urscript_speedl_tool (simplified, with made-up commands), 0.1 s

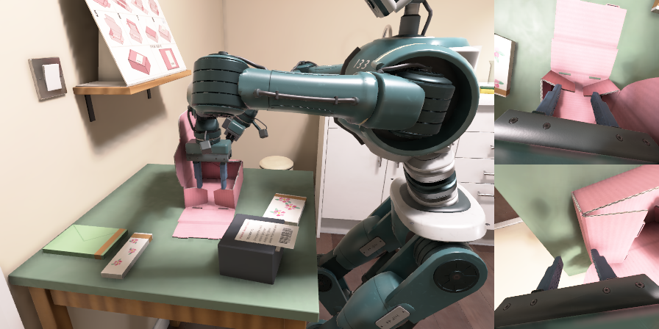R -91 352 988, -53 85 0, -14 -9 -99, 54. L -105 367 778, 1 100 0, -98 1 17, 56. Base. Camera 1217, -1 37 93, 100 2 0

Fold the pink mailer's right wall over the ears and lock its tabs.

right: speedl(in_tool([-0.006, 0.079, -0.005, 0.14, -0.41, -0.09]), a=5)
right: rq_move(125)
left: speedl(in_tool([0.000, 0.000, 0.000, 0.00, 0.00, 0.00]), a=5)
left: rq_move(127)
set_base([0.000, 0.000, 0.00])
